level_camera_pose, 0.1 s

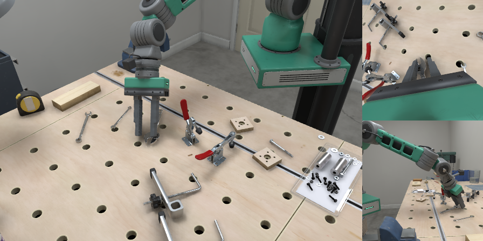R -102 541 651, -4 82 -57, -97 11 23, 31. Camera 566, -1 61 79, 100 1 0
R475635413496582443403511523031

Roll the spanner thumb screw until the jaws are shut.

R475637414
